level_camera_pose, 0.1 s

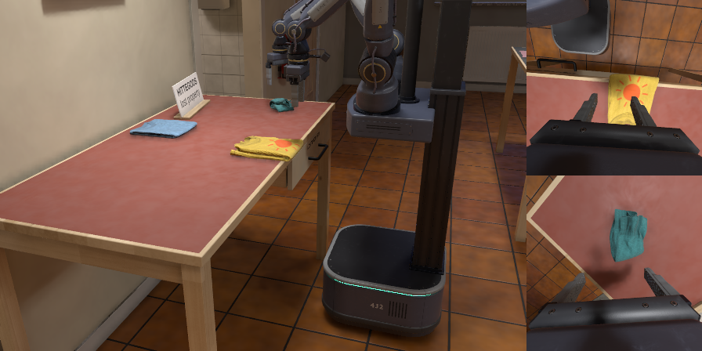R 65 452 2163, 0 100 0, -81 0 -59, 108. L 105 401 1596, 0 100 0, -34 0 -94, 60. Base. Camera 1364, -1 38 92, 100 2 0
R516613791500600500419500441108 L526600649500600500466500406060 B500500500

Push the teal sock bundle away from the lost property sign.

R517613789500600500419500441093
